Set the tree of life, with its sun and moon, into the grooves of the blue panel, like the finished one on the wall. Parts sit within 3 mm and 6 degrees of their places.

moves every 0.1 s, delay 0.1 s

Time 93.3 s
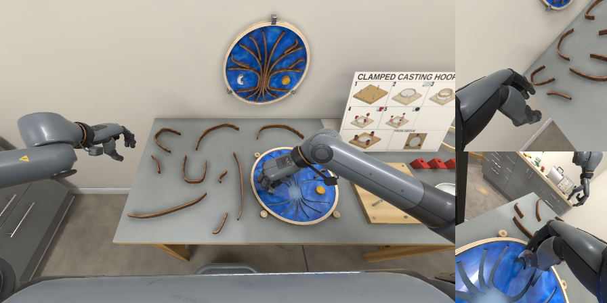C553 R539638322494600499401494489004t517538623i525559624m506558624r486542556e622581261 L421618344500600499475499403038t517480624i526426625m506426625r487460567e378527250

hold
hold
hold
R500501500
R501502501499500499500
R501503501499501499500
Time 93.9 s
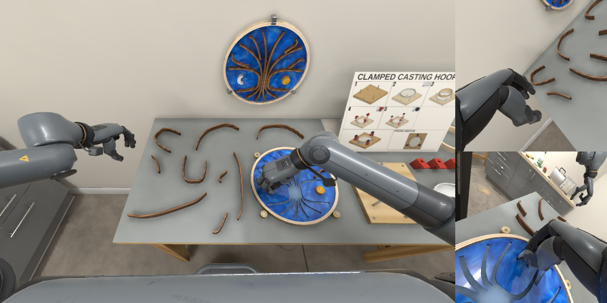C553 R539640322495600499401495488004t517538623i525559624m506558624r486542556e621582261 L421618344500600499475499403038t517480624i526426625m506426625r487460567e378527250

R500504501499501499500
R500505501
R500505500
R500504500
R500504500
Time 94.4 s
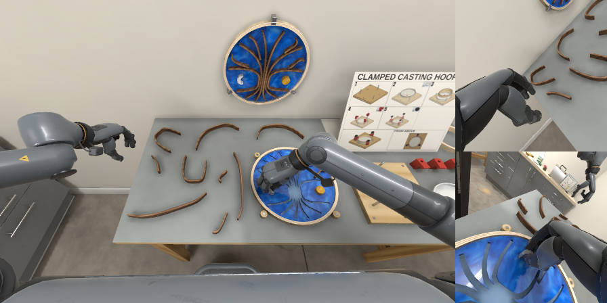C553 R539642323496600498401496489004t517538623i525560624m506558624r486542556e620583262 L421618345500600499475499403038t517480624i526426625m506426625r487460567e378527250

R501504500
Rt504525489i499485494m500487493
R501500501
hold
hold
